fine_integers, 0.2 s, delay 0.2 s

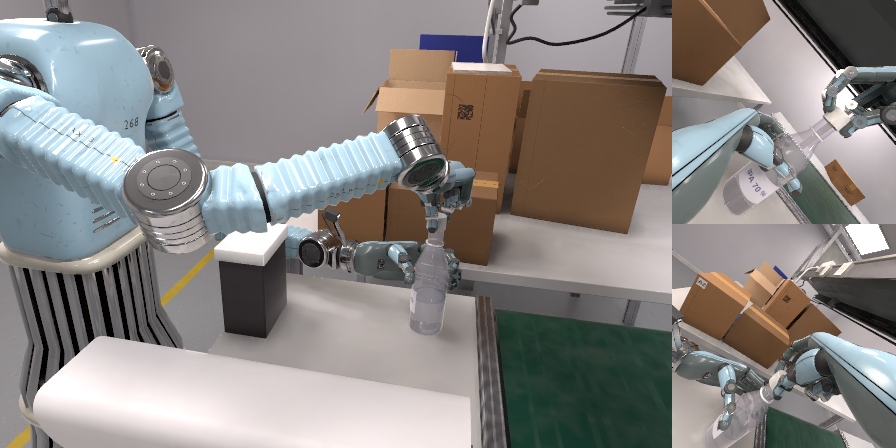R 651 64 218, 7 13 -99, 25 96 14, 23, tips 16 71 126, 26 111 127, 6 111 128, -10 64 58, -22 63 51. L 654 68 110, 48 -88 0, -88 -48 0, 62, tips 17 -43 128, 25 -122 128, 6 -122 127, -11 -123 122, -27 -120 106. Camera 658 -730 542, -20 90 -40, 97 23 2
65147,6432,21843,3911,30529,2068,2296,1632,7126,12645,2634,11052,12747,625,11093,12759,-984,6415,5798,-2158,6276,5077,65441,6781,10968,15653,-9348,15667,6238,1652,-4318,12820,2518,-12190,12751,647,-12223,12746,-1109,-12335,12230,-2739,-12050,10600

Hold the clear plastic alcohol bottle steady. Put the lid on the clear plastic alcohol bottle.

65267,6276,21901,3913,30476,2571,812,1722,8437,12277,2474,9918,12540,655,9987,12444,-1031,6473,5785,-2076,6269,5049,65438,6779,10979,15643,-9346,15674,4745,1642,-5544,12875,2445,-10915,12644,636,-11479,12637,-1106,-11961,12220,-2730,-11926,10615
